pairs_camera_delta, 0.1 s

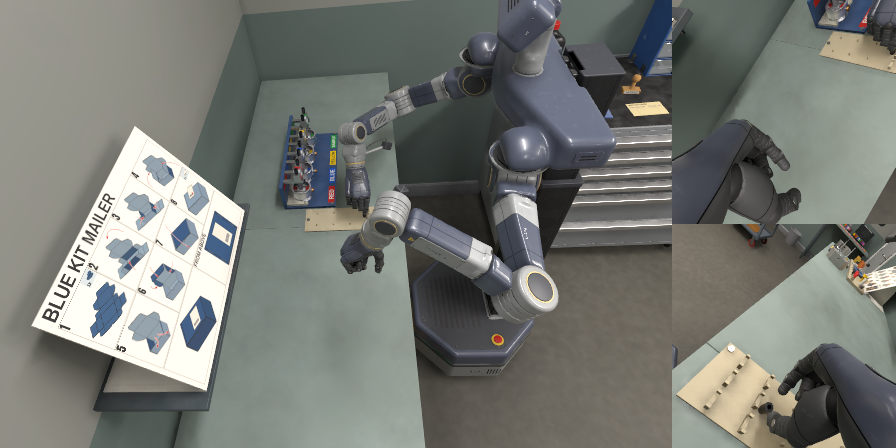R 90 -56 1363, 9 63 77, 7 77 -64, 11, tips 15 28 124, 15 65 125, 7 44 74, -10 41 66, -22 40 60. L 79 100 993, 32 69 65, 84 11 -53, 12, tips 15 -27 124, 15 -65 125, 7 -43 74, -10 -40 66, -22 -39 60. Base. Camera 1074, -9 -63 -77

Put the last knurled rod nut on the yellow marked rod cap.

R: position x=+0 y=+8 z=+12 rotation rx=-0.6 ry=+0.4 rz=+0.4 grip=+1 thumb thumb_x=+0 thumb_y=+0 thumb_z=+0 index index_x=+0 index_y=+0 index_z=+0 middle middle_x=+0 middle_y=+0 middle_z=-1 ring ring_x=+0 ring_y=+0 ring_z=-1 little little_x=+0 little_y=+0 little_z=+0 | L: position x=+0 y=+0 z=+0 grip=-1 thumb thumb_x=+0 thumb_y=+0 thumb_z=+0 index index_x=-1 index_y=+0 index_z=+0 middle middle_x=+0 middle_y=+0 middle_z=+0 ring ring_x=+0 ring_y=+0 ring_z=+0 little little_x=+0 little_y=+0 little_z=+0 | base forward=+0 left=+0 turn_left=+0.0
